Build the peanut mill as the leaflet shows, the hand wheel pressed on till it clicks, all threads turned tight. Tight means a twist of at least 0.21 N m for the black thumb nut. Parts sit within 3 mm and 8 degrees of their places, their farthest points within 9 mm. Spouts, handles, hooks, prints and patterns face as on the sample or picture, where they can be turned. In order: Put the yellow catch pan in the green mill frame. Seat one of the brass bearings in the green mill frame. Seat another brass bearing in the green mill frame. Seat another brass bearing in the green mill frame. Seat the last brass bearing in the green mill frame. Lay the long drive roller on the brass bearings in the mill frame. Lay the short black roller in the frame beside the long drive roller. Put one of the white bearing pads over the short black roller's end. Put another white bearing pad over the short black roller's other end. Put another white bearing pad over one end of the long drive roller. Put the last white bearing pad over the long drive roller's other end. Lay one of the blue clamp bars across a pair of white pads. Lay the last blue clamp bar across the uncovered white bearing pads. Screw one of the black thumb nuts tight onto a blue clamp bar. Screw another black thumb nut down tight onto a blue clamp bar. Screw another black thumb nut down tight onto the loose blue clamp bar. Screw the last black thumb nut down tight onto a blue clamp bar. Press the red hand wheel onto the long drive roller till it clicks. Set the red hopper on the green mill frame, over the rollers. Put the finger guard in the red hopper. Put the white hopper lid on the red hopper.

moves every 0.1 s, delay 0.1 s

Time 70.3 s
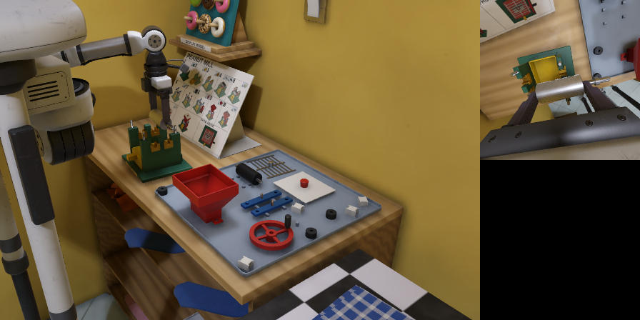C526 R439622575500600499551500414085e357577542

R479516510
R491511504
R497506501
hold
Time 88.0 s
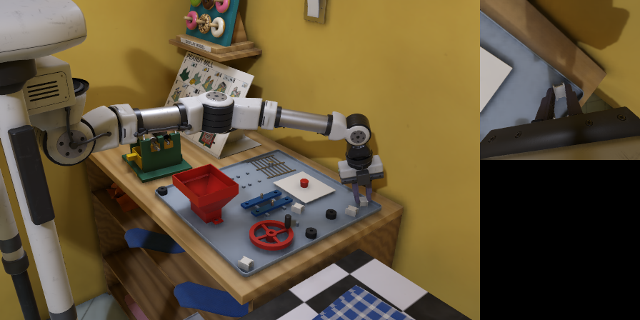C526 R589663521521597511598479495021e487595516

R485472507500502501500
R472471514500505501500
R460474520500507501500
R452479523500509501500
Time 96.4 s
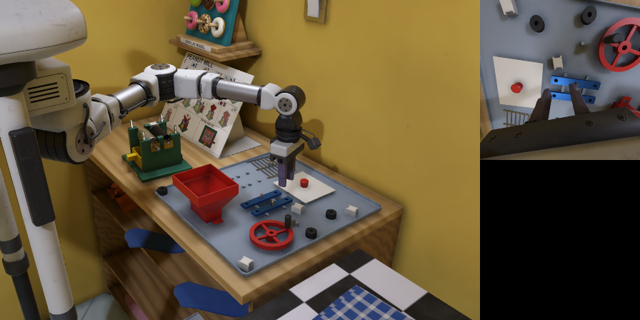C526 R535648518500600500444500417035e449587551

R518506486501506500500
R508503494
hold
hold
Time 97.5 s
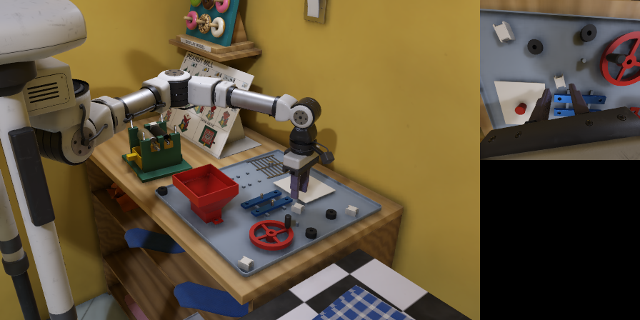C526 R542654513499600500438499422035e459590545

R500520500
R500514500
hold
hold
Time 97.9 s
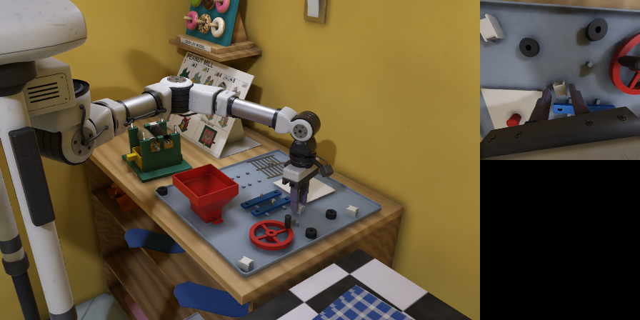C526 R542662512499600500438499422035e460594545

hold
R499500501500499500465
hold
R500500500
hold
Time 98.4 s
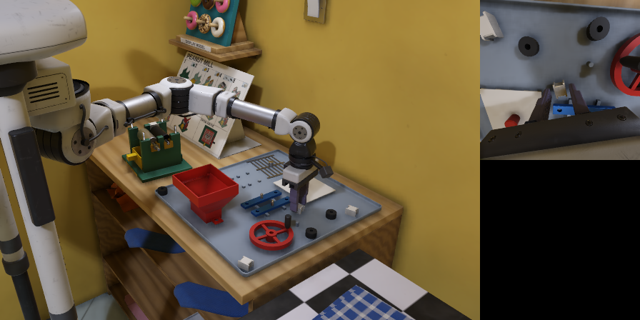C526 R542663513499600500439499421035e459594545

hold
hold
hold
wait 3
R500492500
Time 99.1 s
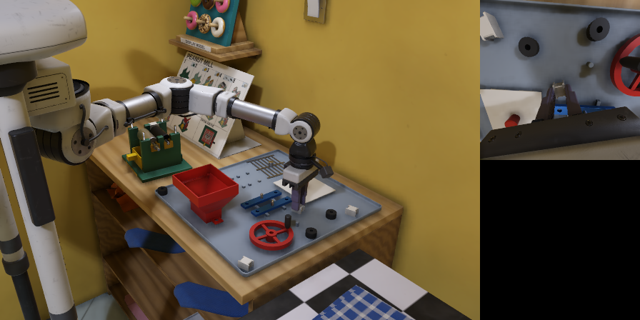C526 R542663512499600500439499421020e459594545

R498483502
R490473507500497500500
R480469513500493500500
R469470519500489500500e467488518
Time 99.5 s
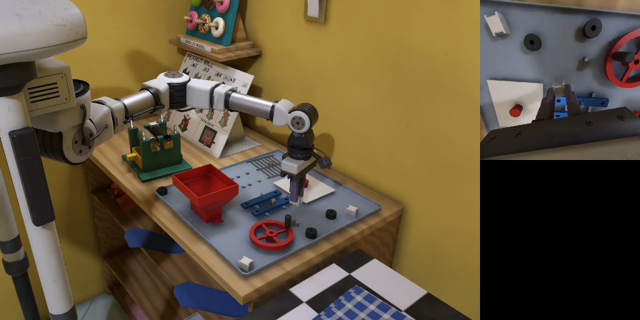C526 R540655514499600500441499419020e458591546

R461473524500486500500
R458477526499485500500
R457478527499485501500
R457478527500485501500
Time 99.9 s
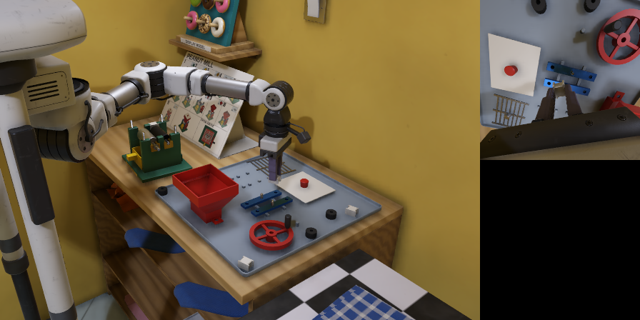C526 R524644524500600499457499410020e442586554

R457478527500484501500
R456478527500484500500
R457478527500485500500
R457479527500485501500
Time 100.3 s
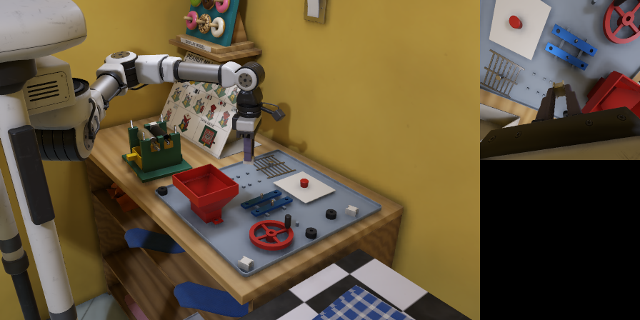C526 R506635535500600499478499402020e422581559

R457478527500485501500
R457479527500484501500
R456479527500484500500e453495495
R456481528500485500500e454495492
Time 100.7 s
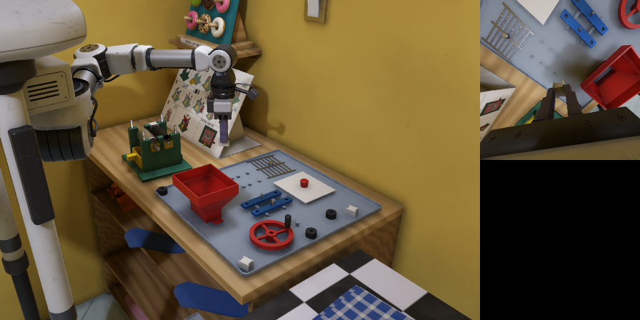C526 R489626546499600500500500400020e402576559

R456484528499485500500e456496490
R455487529500484501500
R454490529500484501500
R453495529500485501500
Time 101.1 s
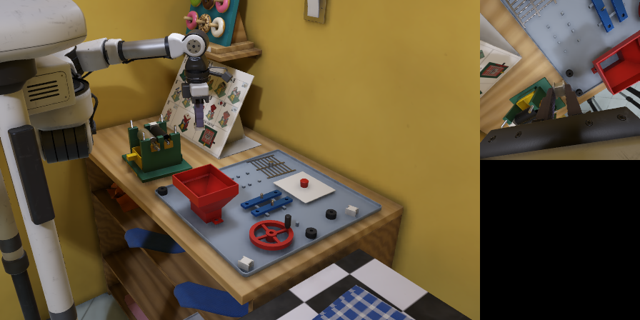C526 R470620558500600499523499403020e384574555

R454500529500485500500
R455507529500484500500
R459514526500485500500
R471520518500489501500
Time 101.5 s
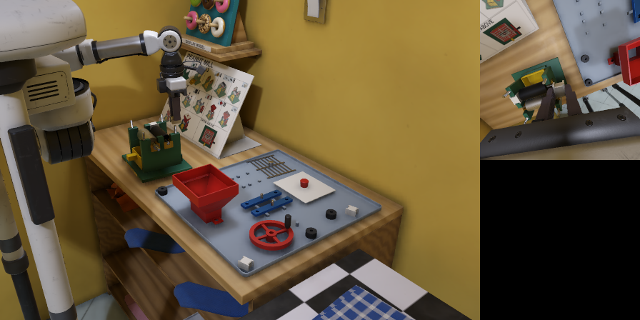C526 R452621569500600499543499410020e367575548

R484521510500493501500
R494516504
R498509501
R500504500
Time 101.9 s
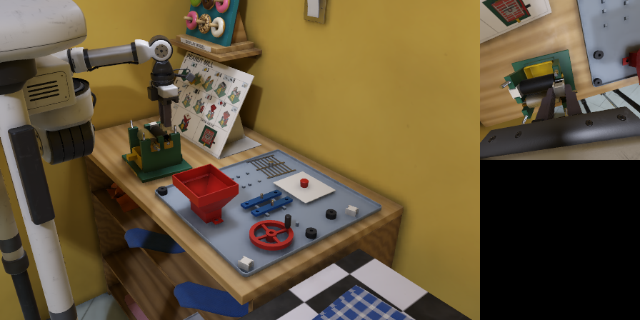C526 R445628573499600498551499414020e361579545

hold
hold
R500500500
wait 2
R500506500
R499512500501501500500
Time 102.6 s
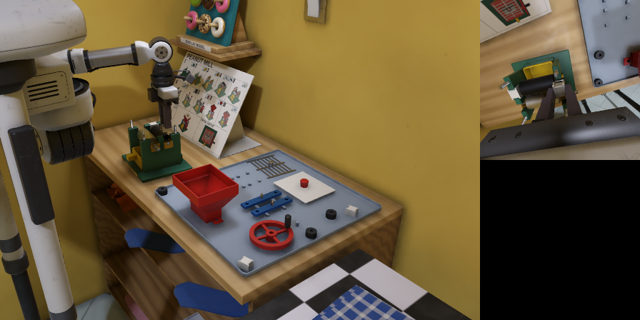C526 R445629573499600499551499414020e361579545

R499515500
R500513500
R501512500
R500510500
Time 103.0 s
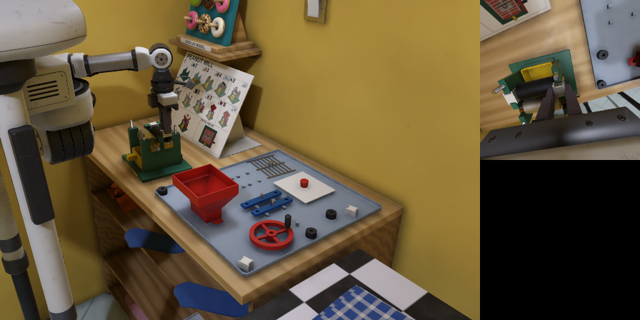C526 R445634573499600499550500414020e360582545

R500506500
hold
hold
hold
R500500500500500500512
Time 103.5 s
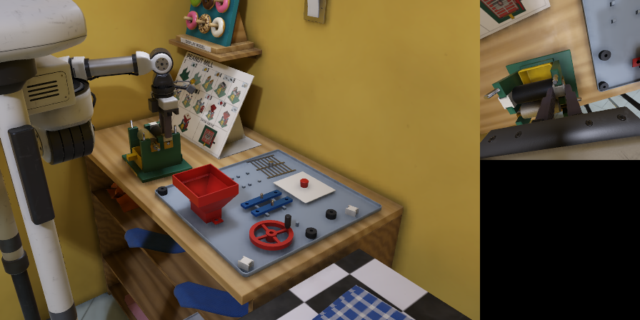C526 R445637573499600499550500413020e360583545

hold
hold
hold
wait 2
R500494500
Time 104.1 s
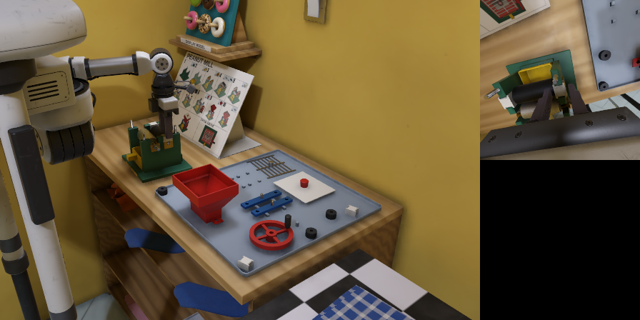C526 R445637573499600499550500413032e360583545

R501484499
R506481489500503500503
R514487473500507500500e505496503
R521498459500511500500e509501506
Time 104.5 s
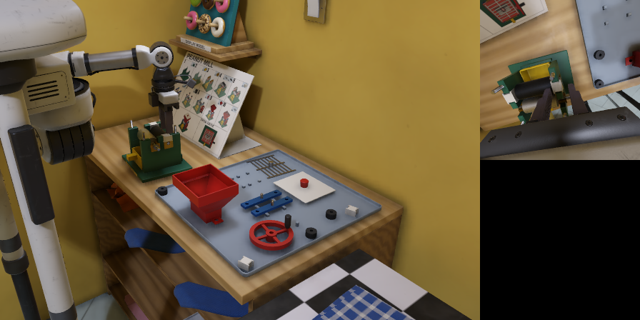C526 R447631570499600500548500412032e361580545

R524505454500513500500e514504509
R526508452500513500503e518502511
R526507451499513500500
R527505451499513500500
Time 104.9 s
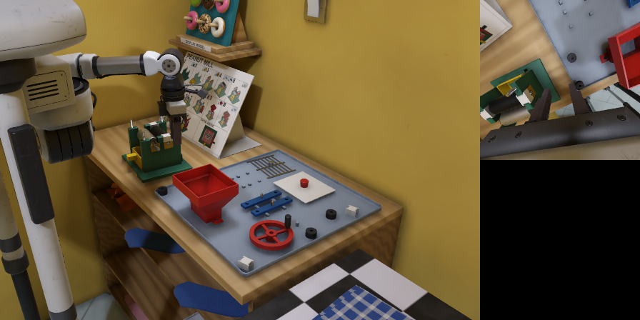C526 R457633552499600500532500405035e366581549

R527502452500514500500
R527501452500514500500
R527500452499513499500
R527500452499513499500
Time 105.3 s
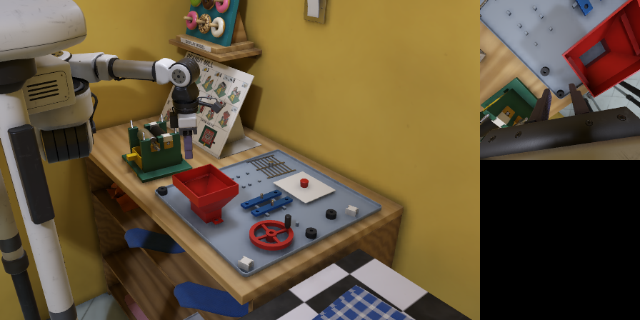C526 R468634532499600500513501401035e379579554

R527500452500513500500
R528500451500513500500
R528500451500513500500e558497506
R527500452499513500500e559499502
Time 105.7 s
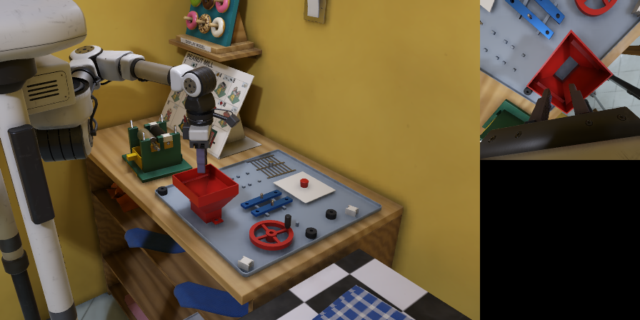C526 R479634512499600500494500400035e399577559

R527500452499513500500e560498498
R527500452500513500500e561497494
R527502452500513499500
R526505452500513499500
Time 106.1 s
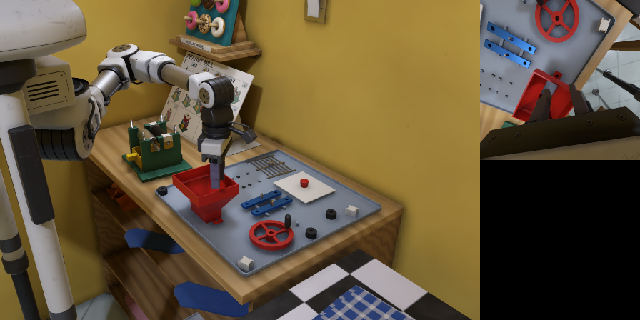C526 R490634492499600501476501403035e425576558

R525509452500514500500
R522515452500514500500
R520521453499514500500
R517525455499514499500
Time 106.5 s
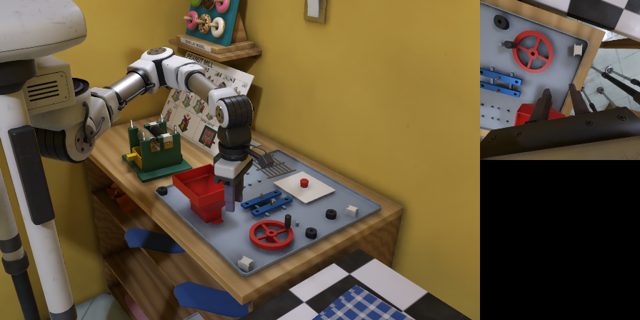C526 R499639473499600501458501409035e449576550

R514527459499513499500
R510525468500510499500
R506519478500507500500
R504511488500504500500
